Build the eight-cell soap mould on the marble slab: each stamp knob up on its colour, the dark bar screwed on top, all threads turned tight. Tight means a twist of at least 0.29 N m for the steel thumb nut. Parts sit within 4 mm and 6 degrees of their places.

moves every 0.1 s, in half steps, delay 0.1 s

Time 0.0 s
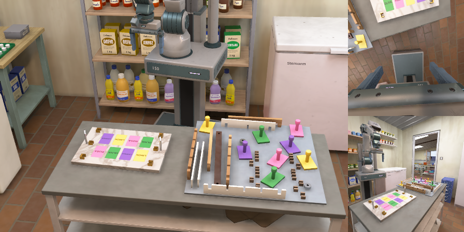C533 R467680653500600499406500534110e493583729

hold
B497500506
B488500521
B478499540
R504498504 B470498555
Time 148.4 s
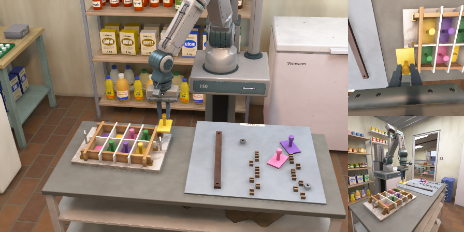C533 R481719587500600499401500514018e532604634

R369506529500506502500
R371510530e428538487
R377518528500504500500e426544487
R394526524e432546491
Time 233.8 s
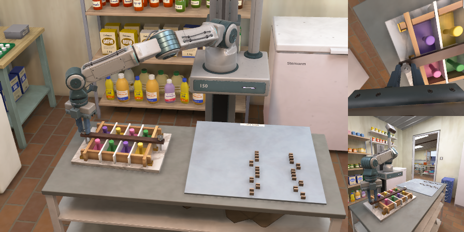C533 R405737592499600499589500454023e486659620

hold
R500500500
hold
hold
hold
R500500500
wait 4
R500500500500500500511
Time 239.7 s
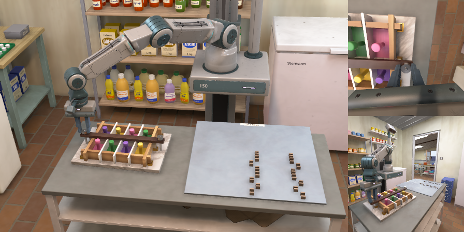C533 R405736592500600500400500507023e479650630

hold
hold
hold
R500500500500510500500
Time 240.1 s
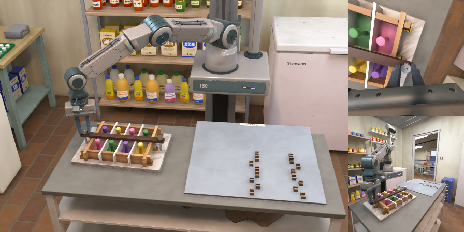C533 R405736592500600500402500482023e478649631

R500500500500524500500
R500500500500530500500
R500500500500530500500
R500500500500520500500
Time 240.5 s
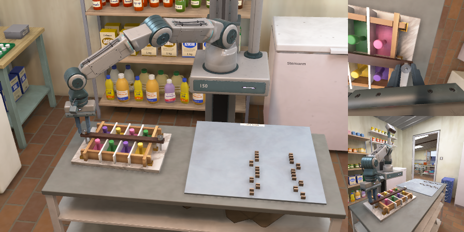C533 R405736592500600500400500496023e479649631

hold
hold
R500500500500504500511
hold
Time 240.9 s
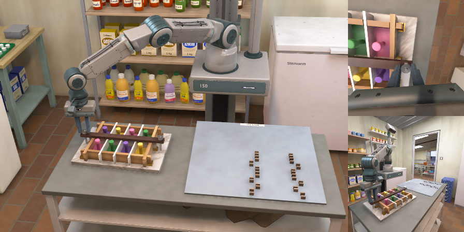C533 R405736592500600500400500501024e479650631

hold
hold
hold
hold
R500480500
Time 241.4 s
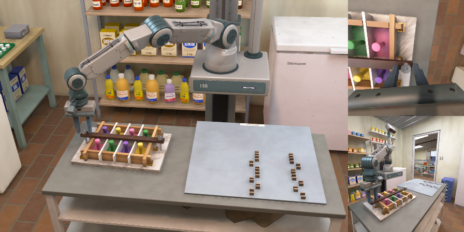C533 R405737592500600500400500503034e479650631

R502460500
R518450498500494500500
R540456493500482500500
R572466485500458500500
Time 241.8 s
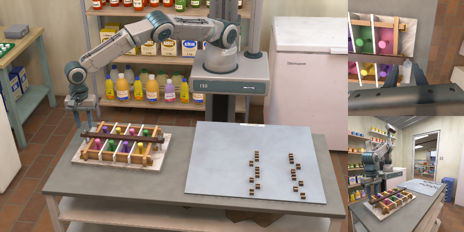C533 R407729592500600500400500500034e480645631

R598474480500436500500
R612484478500414500500
R612490478500398500500
R608498480500392500500
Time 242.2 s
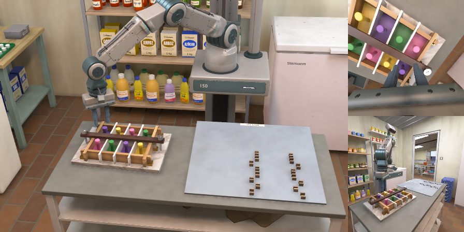C533 R427725588499600499412499452034e492629631

R602500480500390500500
R600502482502390500500
R600504480502392498500
R606506480500392498500
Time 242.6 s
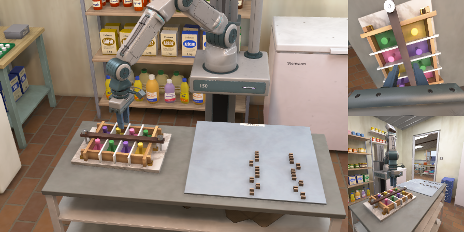C533 R448725584499600500472500404034e500617634

R610508478498394500500e532470509
R612512480498408500500
R606518480500426500500
R576522487500454500500
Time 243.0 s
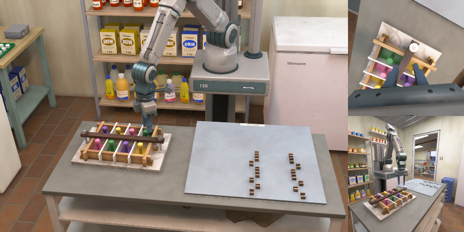C533 R471727580499600499541499409034e507611636

R546522489500476500500
R520514496
hold
hold
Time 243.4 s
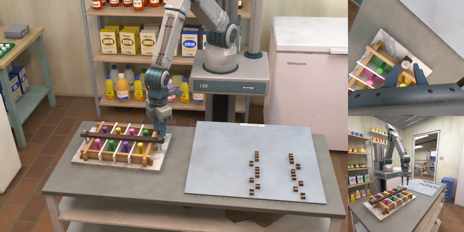C533 R479731578499600499556500417034e509611635

R500500500
R500504500
R500514500
R500526500
R500530500502500498500
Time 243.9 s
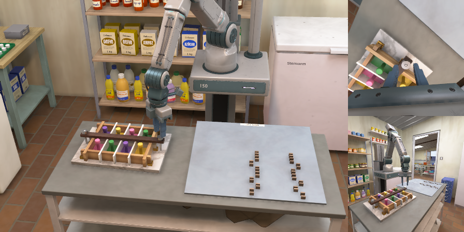C533 R480732578499600499555500417034e509611634

R500526500
R498514500500500500500
hold
R500500500
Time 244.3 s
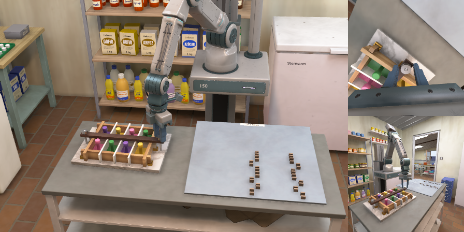C533 R479737578500600500555500417034e507614632

R500500500500500500466
hold
hold
hold
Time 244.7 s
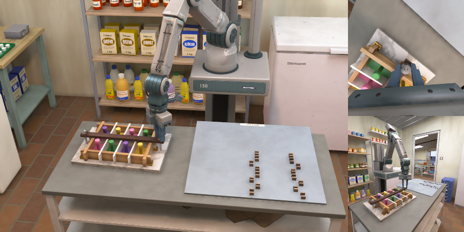C533 R479737578500600500555500417023e507614632

hold
hold
R500500500500528500500
R500498500500560500500
R500500500500588500500
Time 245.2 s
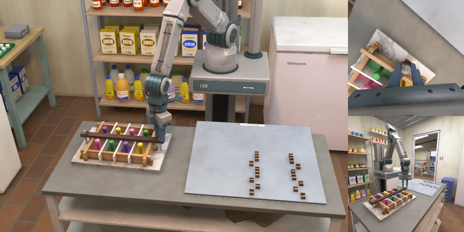C533 R479737578500600500550500413023e508614632

R500500500500604500500e538500479
R500500500500612500500
R500500500500614500500
R500500500500614500500
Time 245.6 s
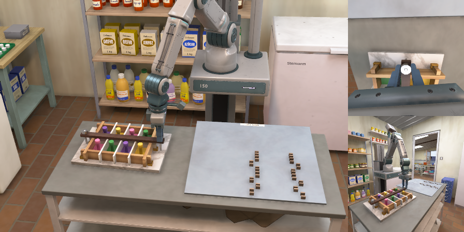C533 R479737578500600500482499402023e515614628

R500500500500614500500
R500500500500614500500e542508475
R500500500500614500500
R500500500500614500500
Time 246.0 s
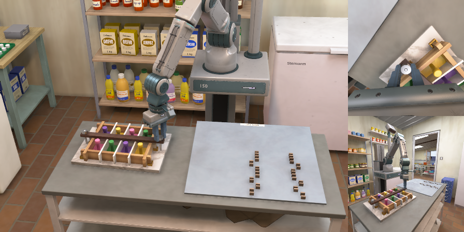C533 R479737578500600499416500446023e522616623

R500500500500614500500
R500500500502614500500
R500500500502614500500
R500500500500614500500e540520477
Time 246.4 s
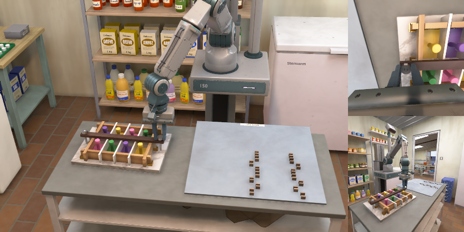C533 R479737578500600499403500524023e529618619

R498500500500614500500
R498500500502614500500
R498500500502614500500
R498500500500614500500
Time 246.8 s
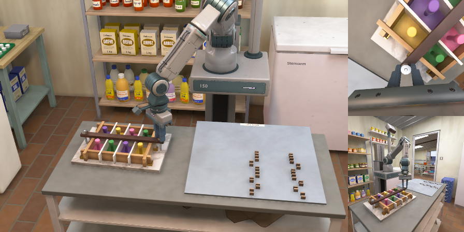C533 R479737578500600499451501587023e537622615

R498500500500614500500e534528479
R498500502500614500500
R498500502500614500500
R498500502500614500500
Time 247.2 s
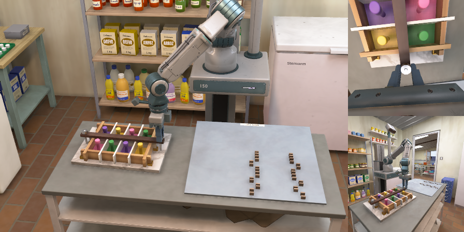C533 R479737578500600499530501595023e544628611

R498500502500614500500e528532481
R498500502500614500500
R498500502500612500500
R498500502500598500500
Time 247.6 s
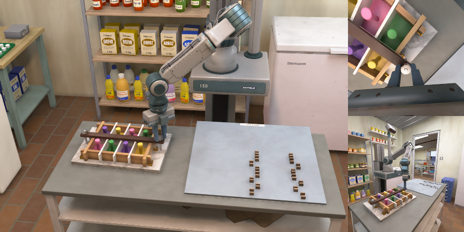C533 R479737578500600499590501544023e550633607

R498500502500576500500e516524490
R498500502500544500500
hold
hold
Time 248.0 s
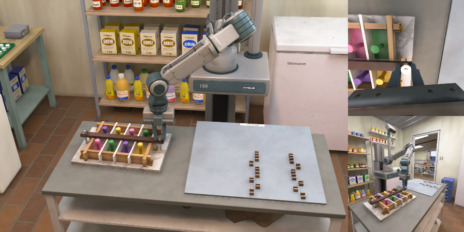C533 R479737578499600499600501491022e553638605

hold
R498500502500500498511
hold
hold
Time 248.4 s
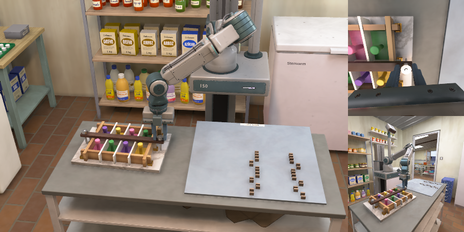C533 R479737578500600499599500489034e553638605

R502500500500498500500
R502496500500484500500
R500488502500460500500
R500488502500432500500
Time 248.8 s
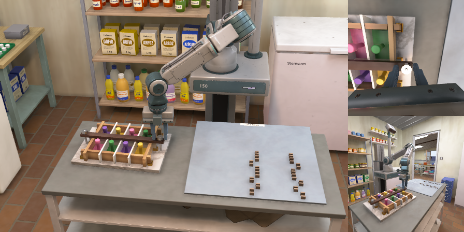C533 R479736578500600499600500497033e552637606

R500492500500406500500
R500498500500390500500e480474512
R500500500500386500500
R500500500500386500500
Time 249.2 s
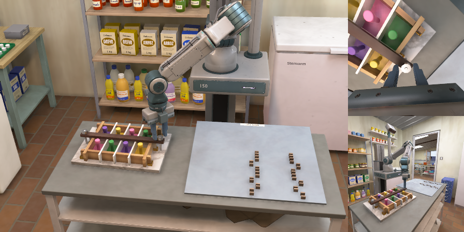C533 R479735578500600499580500560033e549632608

R500498500500386500500
R500498500500386500500e472474517
R500500500500384500500
R500500498500384500500
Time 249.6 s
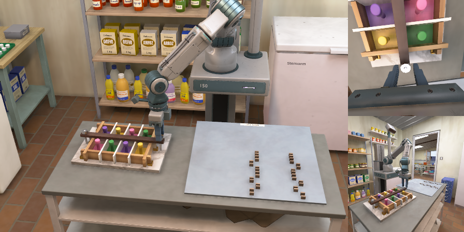C533 R479735578500600500511500599033e543626612

R500500500500386500500e468478519
R500500500500386500500
R500500500500386500500
R500498500500386498500e466480521
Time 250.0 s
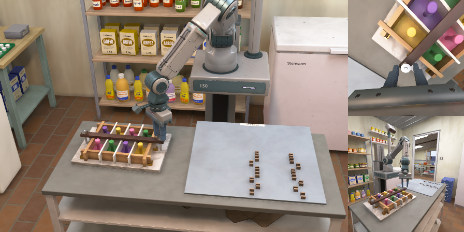C533 R479735578500600500434500575033e537621616

R500498500500386498500
R500500500500386500500
R500500500498386500500
R502500502498386500500
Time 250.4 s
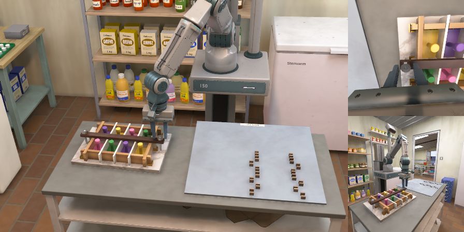C533 R479735578500600500400500503033e529617620

R500500500500386500500e468490521
R500500500500386500500
R500500500500386500500
R500498502500386500500
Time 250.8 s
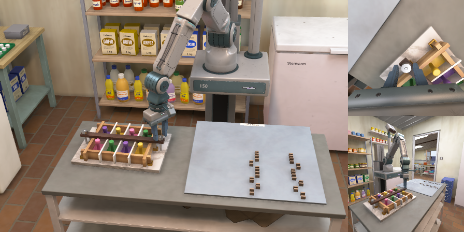C533 R480735578500600500429499429033e522615625

R500500500500386500500e468494519
R500504500500386500500
R498506500500386500500
R500508500500396500500
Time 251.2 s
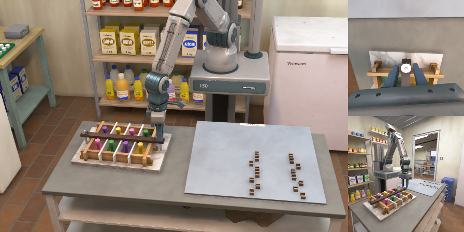C533 R479735578499600500503500400033e514613629

R500506500500414500500
R500504500500442500467
R500502502500472500500
hold
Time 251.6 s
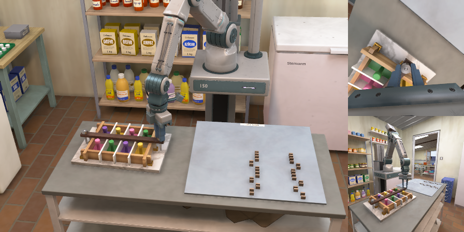C533 R479737578499600500555500416022e508614632

hold
R500502502500516500500
R500502502500542498500
R500502502500572500500e526500484
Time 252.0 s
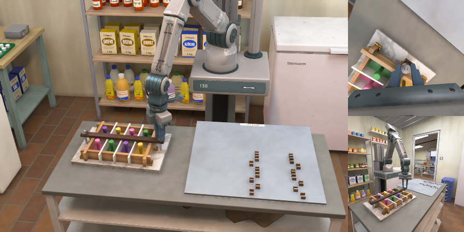C533 R479737578499600500550500413022e508614632

R500502500500596500500
R500502500500612500500
R500502500500616500500e540504477
R500502500500616500500
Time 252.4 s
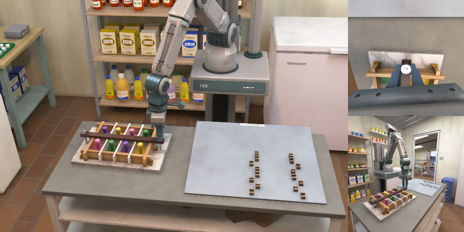C533 R479737578500600500484500401022e514614628

R500502500500616500500
R500502500500618500500
R500502500500618500500e540512475
R500502500500616500500
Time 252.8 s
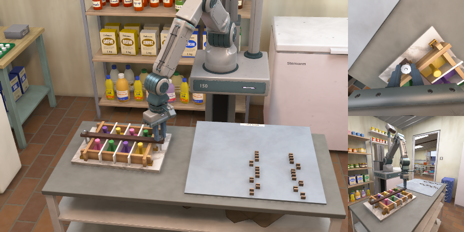C533 R479737578500600500417500444022e521615624

R500502500500616500500
R500502500500616500500
R500502500500618500500e540520475
R500502500500618500500
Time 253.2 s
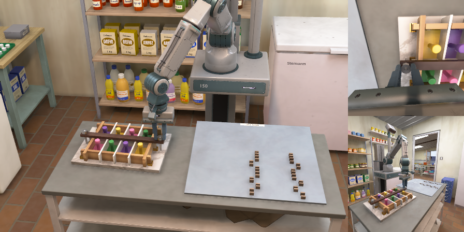C533 R479737578500600499402500522022e529618620

R498502500500616500500
R498502500502616500500
R498502500502616500500
R498502500502618500500e538528475
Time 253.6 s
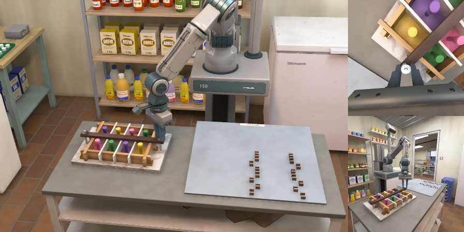C533 R479737578500600499450501586022e536622615

R498502500502618500500
R498502502502616500500
R498502502502616500500e532532479
R498502502502618500500
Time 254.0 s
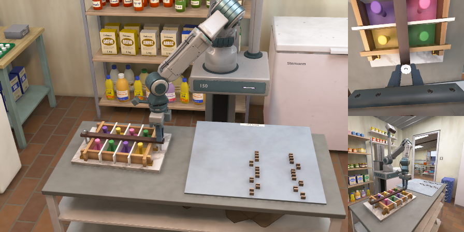C533 R479737578500600499528501596022e543627611

R498502502502618498500
R498502502500616498500e528536481
R498502502502616498500
R498502502502608498500
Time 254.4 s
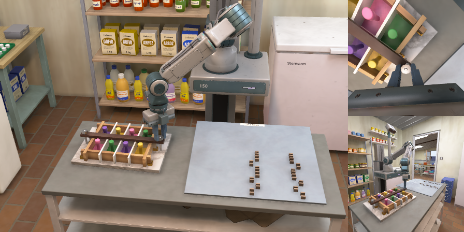C533 R479737578500600499589501545022e549633608

R498502502502590498500
R498502502502562498500
R498502502500530498500
R498502502500510498500
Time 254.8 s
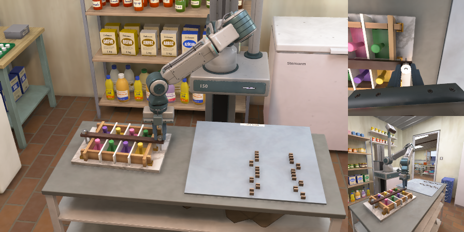C533 R479737578499600499600501492022e553637606

hold
hold
R500500500500500500500
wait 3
R498500500500500500512
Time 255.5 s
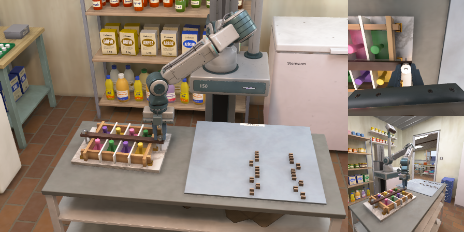C533 R479737578499600499600501490022e553638606

hold
hold
hold
R502498500500492498500
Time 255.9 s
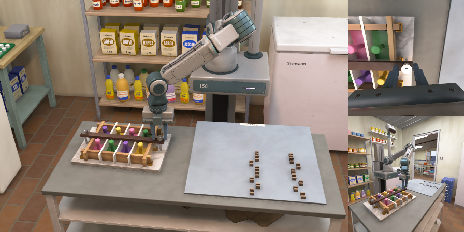C533 R479737578499600499600501490034e553638605

R500492502500468498500
R498488502500438500500
R500492502500410500500
R500496502500394500500e480474512
